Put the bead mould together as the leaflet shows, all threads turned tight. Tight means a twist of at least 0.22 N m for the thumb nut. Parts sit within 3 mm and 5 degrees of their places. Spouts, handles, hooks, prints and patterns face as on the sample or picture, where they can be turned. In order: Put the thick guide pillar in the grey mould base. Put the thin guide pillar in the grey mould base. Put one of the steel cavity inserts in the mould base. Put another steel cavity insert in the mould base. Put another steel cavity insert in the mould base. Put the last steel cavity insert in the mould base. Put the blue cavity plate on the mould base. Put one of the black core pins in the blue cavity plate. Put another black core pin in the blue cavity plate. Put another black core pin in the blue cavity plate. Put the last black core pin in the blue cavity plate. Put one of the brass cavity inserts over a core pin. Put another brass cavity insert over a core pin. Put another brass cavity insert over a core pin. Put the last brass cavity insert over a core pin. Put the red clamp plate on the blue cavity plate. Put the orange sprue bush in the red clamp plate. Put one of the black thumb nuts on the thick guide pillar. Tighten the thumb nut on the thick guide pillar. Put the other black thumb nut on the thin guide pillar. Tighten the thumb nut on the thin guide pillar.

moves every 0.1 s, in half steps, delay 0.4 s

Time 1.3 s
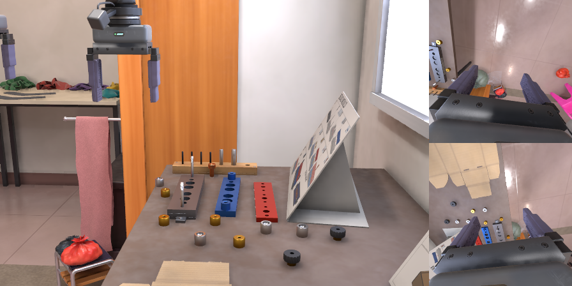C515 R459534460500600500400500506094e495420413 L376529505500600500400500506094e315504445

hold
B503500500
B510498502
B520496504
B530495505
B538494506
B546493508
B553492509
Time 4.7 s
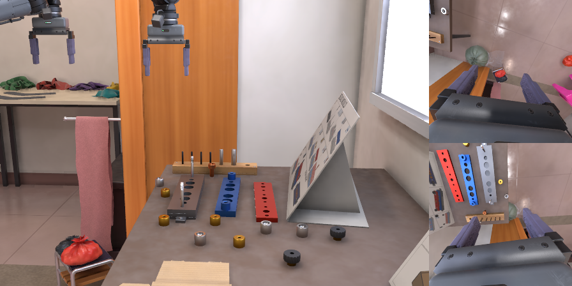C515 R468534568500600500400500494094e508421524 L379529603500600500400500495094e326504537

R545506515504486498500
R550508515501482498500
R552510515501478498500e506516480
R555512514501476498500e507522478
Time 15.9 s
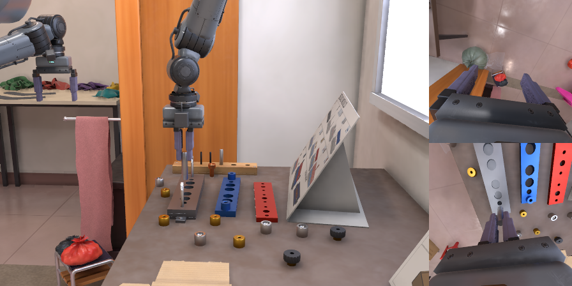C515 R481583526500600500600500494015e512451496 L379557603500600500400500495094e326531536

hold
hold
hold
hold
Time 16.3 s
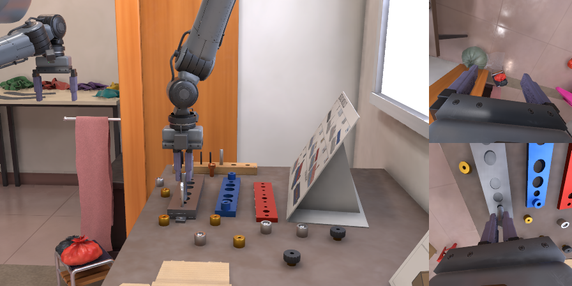C515 R480596525500600500600500494015e512461503 L379557603500600500400500495094e326531536

R501502503
R499504504
R498504503
R499506502
R500510500
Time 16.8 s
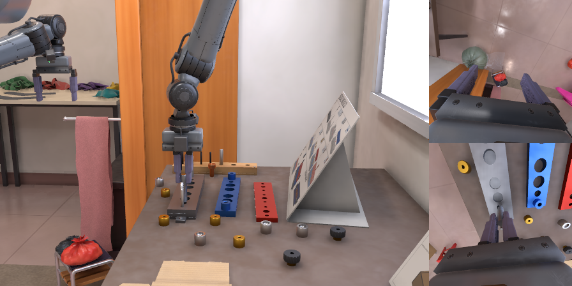C515 R481596526500600500600500494015e512461503 L379557603500600500400500495094e326531536

R500510500
R500510500
R500512500
R500516500
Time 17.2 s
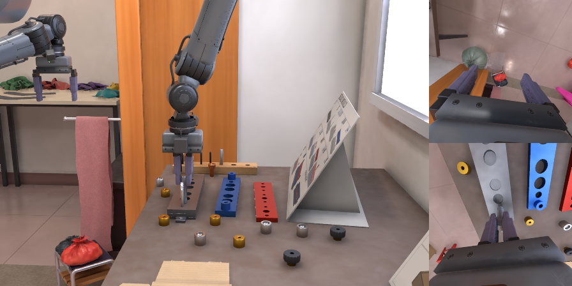C515 R480597526500600500600500494015e512462504 L379557603500600500400500495094e326531536

R500518500
R500520500
R500522500
R498522499
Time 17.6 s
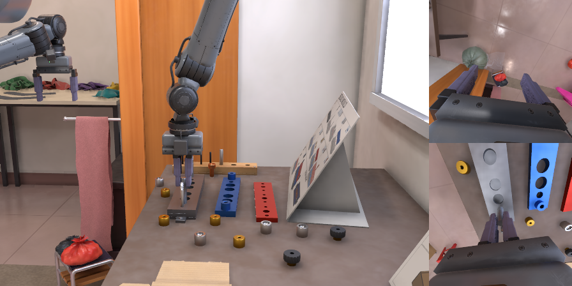C515 R480598526500600500600500494015e512463505 L380557603500600500400500495094e326531536

R499522497
R499522497
R499522497
R499520497
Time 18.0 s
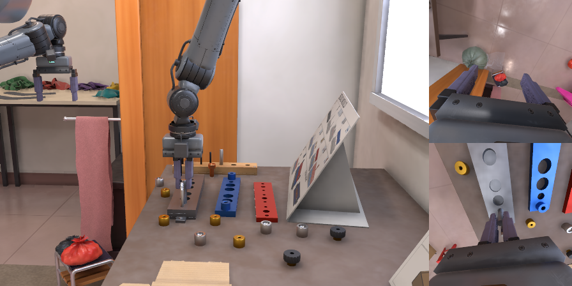C515 R480600526500600500600500494015e512464505 L380557603500600500400500495094e326531536

hold
hold
R499506497
R499498497
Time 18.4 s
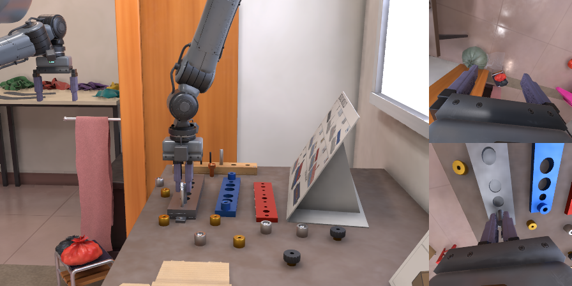C515 R480602526500600500600500494015e512466506 L380557603500600500400500495094e326531536

R499496497
hold
hold
hold
R500500500500500500500
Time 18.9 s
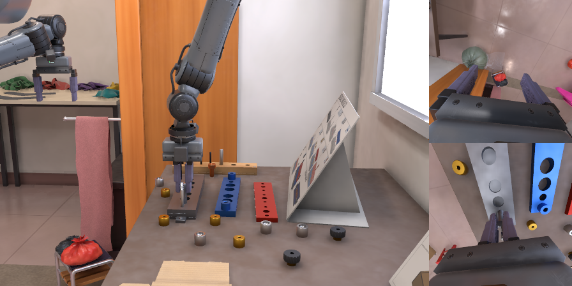C515 R480602526500600500600500494015e512466506 L379557603500600500400500495094e326532536

hold
hold
hold
R500500500500500500511
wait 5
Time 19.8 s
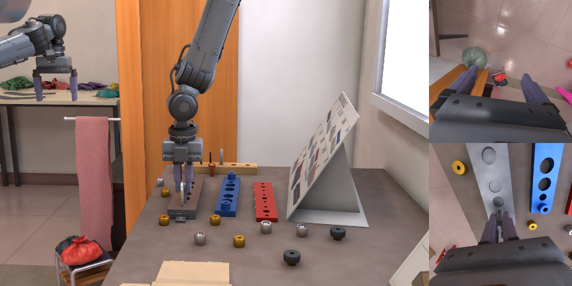C515 R480602526500600500600500494015e512466506 L379557603500600500400500495094e326531536

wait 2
R499486497
R499472494
R501468496
R501472498
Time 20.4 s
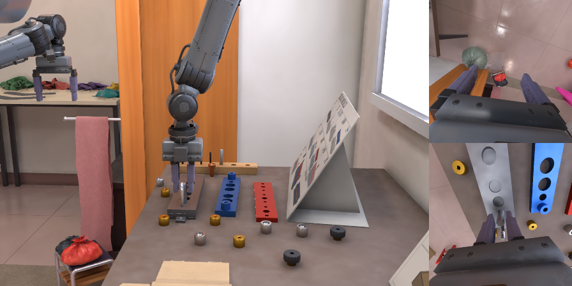C515 R480602526500600500600500494026e512466506 L379557603500600500400500495094e326531536

R501482498
hold
hold
R500502500499500502474
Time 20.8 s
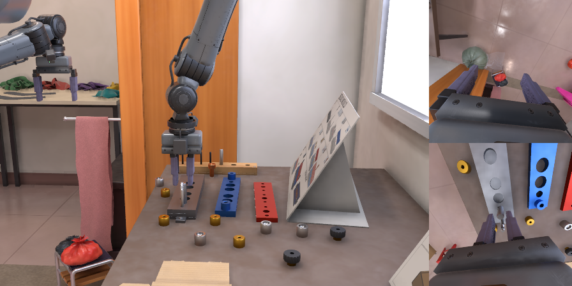C515 R480596526500600501600500494026e512461503 L379557603500600500400500495094e326531536

hold
hold
hold
hold
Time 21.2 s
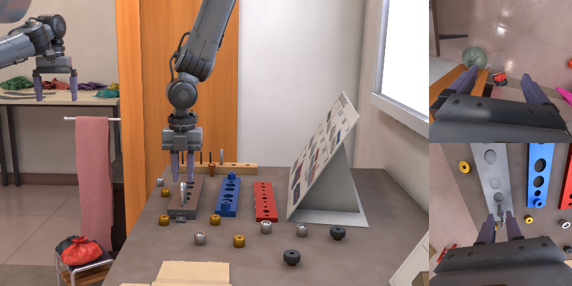C515 R480595525500600500600500494026e512460503 L379557603500600500400500495094e326531536

hold
hold
R500504500
R500510500
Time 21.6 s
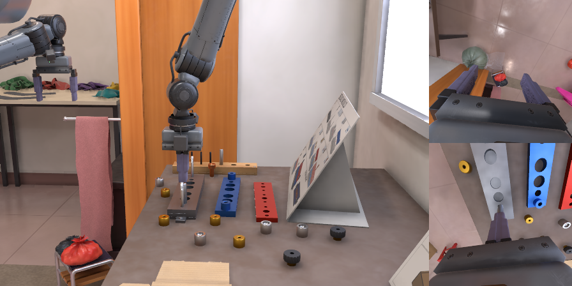C515 R480595525500600500600500494000e512460503 L379557603500600500400500495094e326531536

R500512500
R500510500
R500512500
R500516500
R498522499
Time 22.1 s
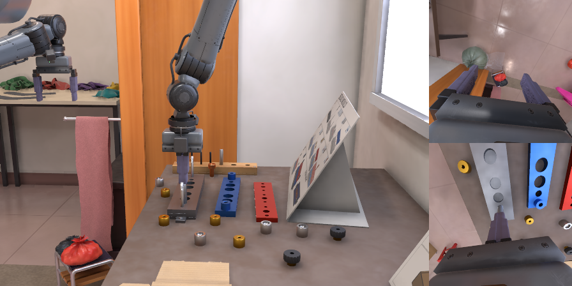C515 R480597525500600500600500494000e512461504 L379557603500600500400500495094e326531536

R498526499
hold
L496500499
hold
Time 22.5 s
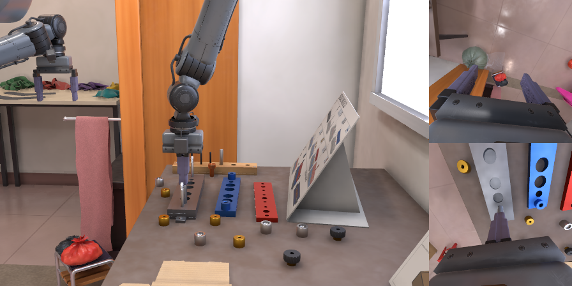C515 R480597525499600500600501494000e512461504 L380557603500600500400500495094e326531536

hold
R498510499
R498496499
R500494500
R501494503
hold
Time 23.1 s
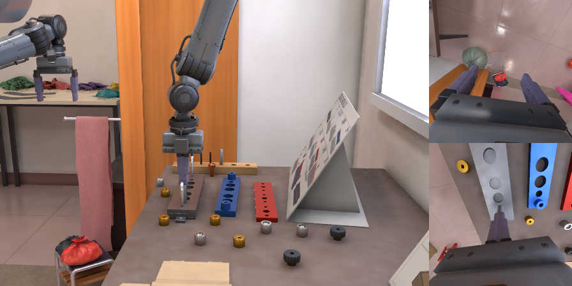C515 R480597525499600500600501494000e512462504 L380557603500600500400500495094e326531536

hold
R500486500501500498526
R501474503
R507476519500500500500
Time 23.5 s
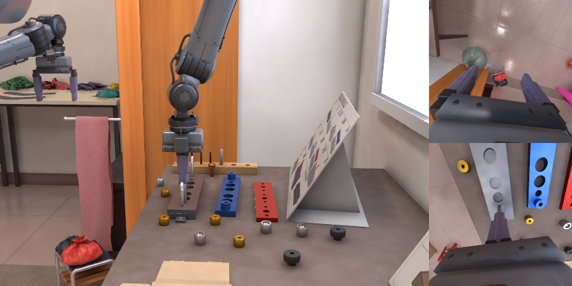C515 R480596525500600500600500494000e512461503 L379557603500600500400500495094e326531537

R511484538
R519492562
R524498585
R529502598
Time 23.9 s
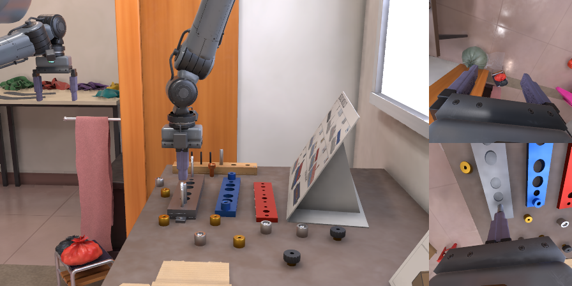C515 R480593526500600501600500494000e512458502 L379557603500600500400500495094e326531536

R529502602
R529500602
R530500601
R530502601
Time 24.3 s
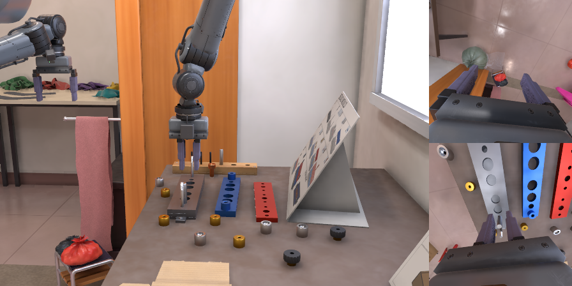C515 R484591539500600500600500494026e512460504 L379557603500600500400500495094e326531536

R529502602
R529502602
R529500602e475538567
R530500601e470532571
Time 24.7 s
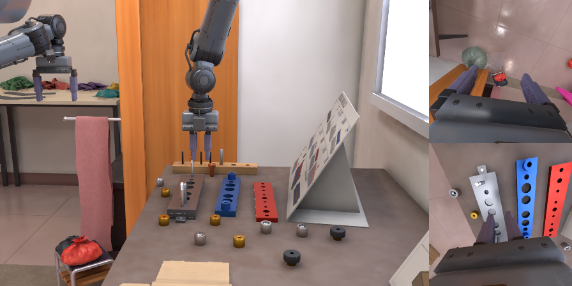C515 R491591561500600500600500494026e511468513 L379557603500600500400500495094e326531536

R530500601
R528504592
R523508582
R517514554
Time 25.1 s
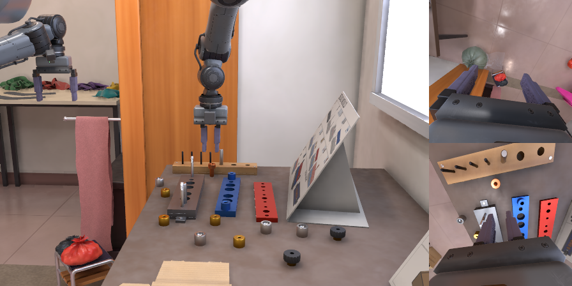C515 R498591584499600500600501494026e507478526 L379557603500600500400500495094e326531536

R510518525
R507512507
R502504501
hold
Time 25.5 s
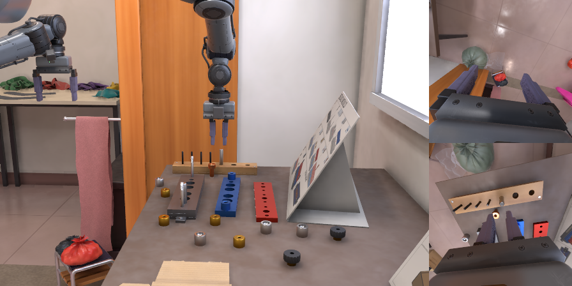C515 R504592606499600500600501494026e496486544 L379557603500600500400500495094e326531536

hold
R503506499
R503516499
R502526501
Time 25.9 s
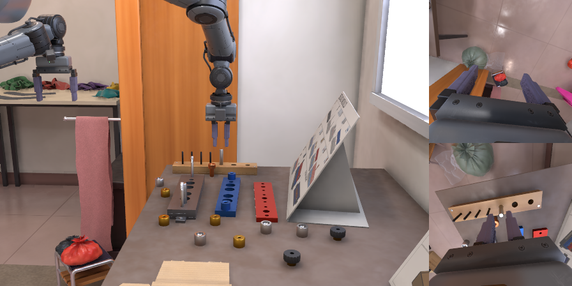C515 R505594608500600500600500494026e495487546 L379557603500600500400500495094e326531536

R499532502
R500528500
R501520498
hold
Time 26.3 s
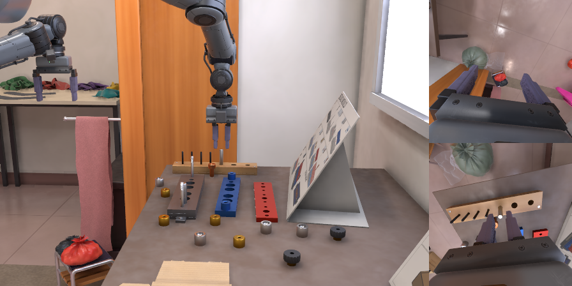C515 R505597608500600500600500494026e494488546 L379557603500600500400500495094e326531536

hold
R500500500498500499474
hold
R499500502
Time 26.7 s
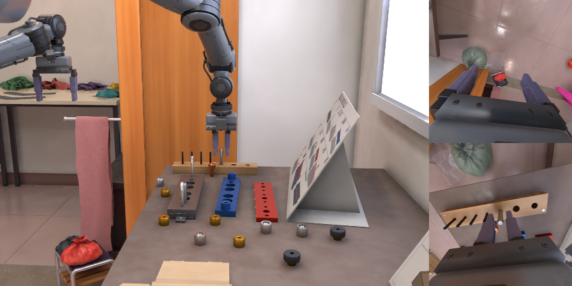C515 R505602608500600500600500494026e491491548 L379557603500600500400500495094e326531536

hold
hold
hold
R500498500
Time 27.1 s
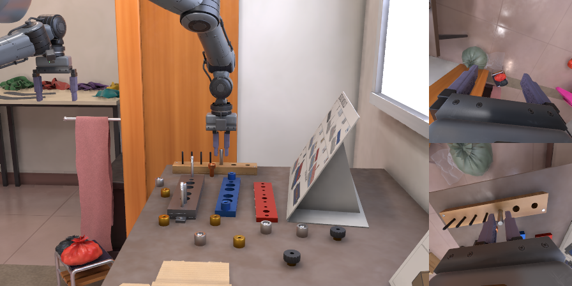C515 R505602608500600499600500494015e491491549 L379557603500600500400500495094e326531536

R500486500
R500472500
R501456498
R495446492
R482450472
R470460447
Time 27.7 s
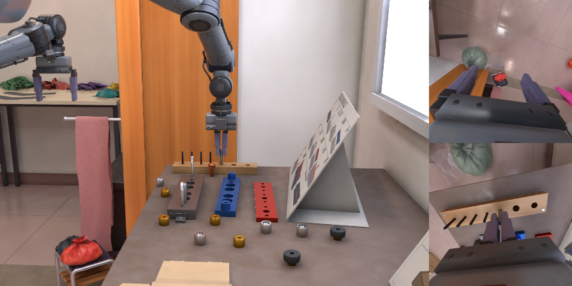C515 R505601608500600500600500494011e491491548 L379557603500600500400500495094e326531536

R460464429
R454462420
R451460418
R451464418
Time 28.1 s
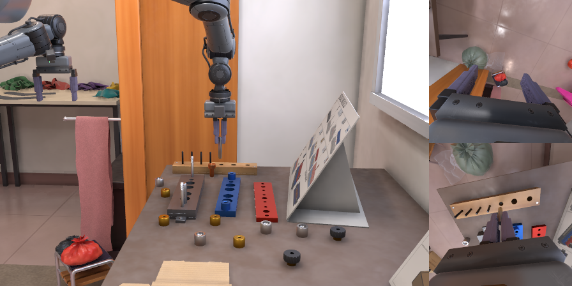C515 R504590606501600500600499494011e498484542 L379557603500600500400500495094e326531536

R451474421
R455490426
R466514442
R479538463
